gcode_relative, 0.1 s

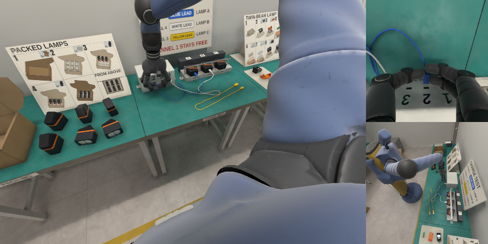R 724 -280 48, 12 1 -99, 26 96 4, 4, tips 0 -17 160, 15 5 160, -15 15 161. Base. Camera 119 -49 517, 53 -35 -77, -56 -83 0

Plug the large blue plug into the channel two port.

G91 G1 X1.9 Y-0.4 Z0.7 A-0.3 B0.0 C0.0 S0.0
